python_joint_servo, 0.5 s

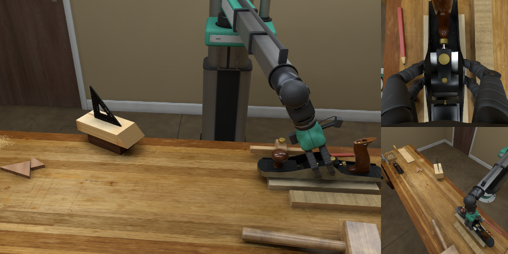R joints -8 261 268 26 -87 6, 1049 249 54, -1 45 -89, 100 2 0, 61, tips 18 -39 146, 18 39 147, -18 39 147, -18 -39 147. Torso joints 827. Camera 1891 -57 685, -85 -7 -53, -8 100 0
arm.servo_j([-0.138, 0.261, 0.268, 0.461, -1.519, 0.105])
arm.gripper.move(0.061)
arm.move_thumb(0.018, -0.039, 0.146)
arm.move_index(0.018, 0.039, 0.147)
arm.move_middle(-0.018, 0.039, 0.147)
arm.move_ring(-0.018, -0.039, 0.147)
torso.move(0.827)

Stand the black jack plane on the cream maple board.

arm.servo_j([-0.135, 0.261, 0.267, 0.465, -1.519, 0.102])
arm.gripper.move(0.046)
arm.move_thumb(0.018, -0.014, 0.140)
arm.move_index(0.018, 0.000, 0.135)
arm.move_middle(-0.018, 0.000, 0.135)
arm.move_ring(-0.018, 0.000, 0.135)
torso.move(0.815)
